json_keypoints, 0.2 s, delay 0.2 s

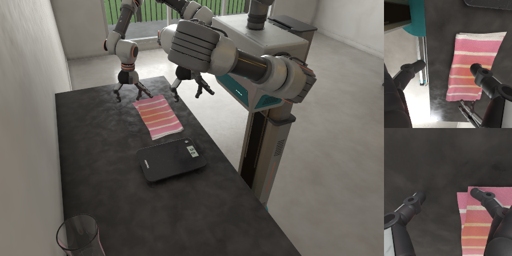R 475 -312 26, 10 0 -100, -100 0 -10, 70, tips 0 -45 145, 23 103 129, 0 43 147, -23 103 129. L 293 -39 147, 0 0 -100, 100 0 0, 70, tips 0 45 145, 23 -100 132, 0 -43 147, -23 -102 129. Base. Camera 666 815 699, -34 -72 -60, -91 40 3
{"right": {"points": [463.8, -311.8, 145.4, 519.8, -311.7, 30.3, 430.6, -311.4, 21.7], "thumb": [0.0, -44.7, 145.0], "index": [23.0, 102.5, 129.1], "middle": [0.0, 42.6, 146.5], "ring": [-23.0, 102.6, 128.9]}, "left": {"points": [293.1, -38.6, 267.4, 338.3, -39.3, 147.4, 248.2, -39.0, 147.3], "thumb": [0.0, 44.6, 144.6], "index": [23.0, -100.0, 131.5], "middle": [0.0, -43.1, 146.7], "ring": [-23.0, -102.1, 129.4]}, "base": [0.0, 0.0, 0.000]}

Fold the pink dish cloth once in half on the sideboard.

{"right": {"points": [465.1, -311.2, 138.2, 521.4, -311.2, 23.1, 432.2, -310.9, 14.4], "thumb": [0.0, -44.5, 145.3], "index": [23.0, 102.5, 129.2], "middle": [0.0, 42.4, 146.2], "ring": [-23.0, 102.7, 128.9]}, "left": {"points": [293.0, -38.4, 267.3, 338.2, -39.3, 147.4, 248.0, -39.1, 147.3], "thumb": [0.0, 44.8, 144.5], "index": [23.0, -103.3, 128.3], "middle": [0.0, -43.2, 146.6], "ring": [-23.0, -102.1, 129.2]}, "base": [0.0, -0.1, 0.000]}
